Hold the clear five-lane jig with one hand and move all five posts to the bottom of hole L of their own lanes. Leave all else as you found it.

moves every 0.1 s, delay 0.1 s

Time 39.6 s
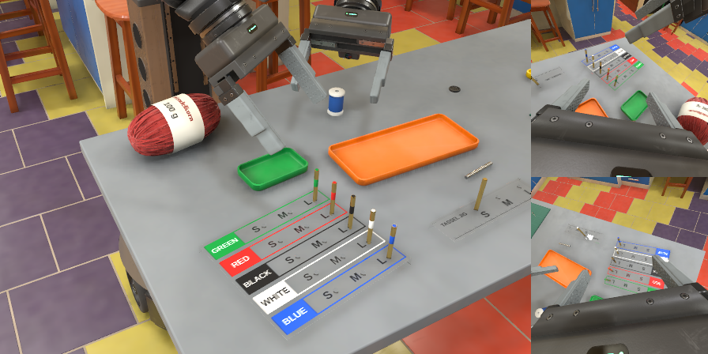C538 R510588388560574470455500411110e409520422 L523598423473550418405500532108e592536511

hold
R499499500 L499499501
hold
hold
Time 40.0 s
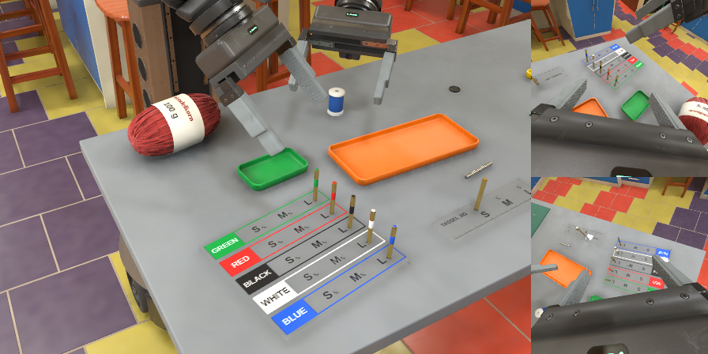C538 R510588387560574470455500411110e409520422 L523598423472550418405500532110e592536511

hold
hold
hold
hold
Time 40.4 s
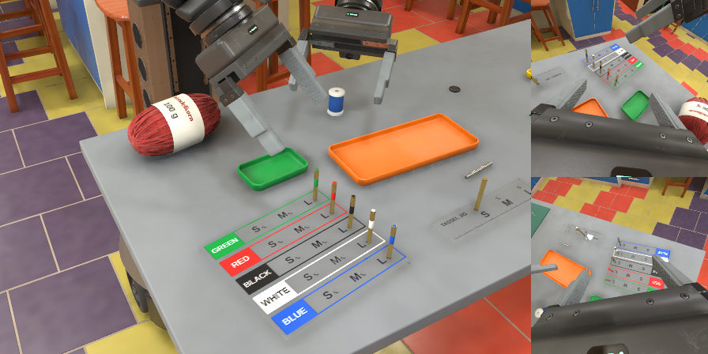C538 R510588387560574470455500411110e409520422 L523598423472550418405500532110e592536511

hold
hold
hold
hold
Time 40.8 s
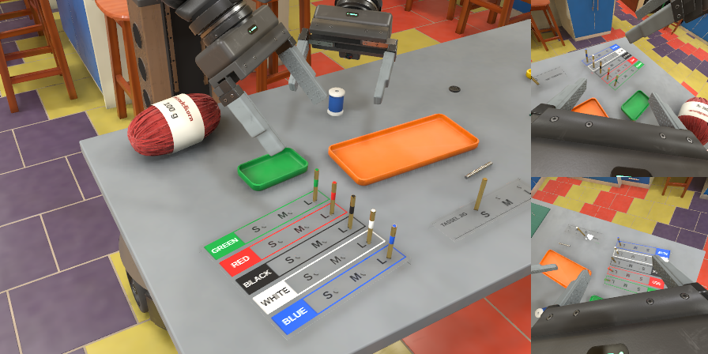C538 R510588387560574470455500411110e409520422 L523598423472550418405500532110e592536511

done
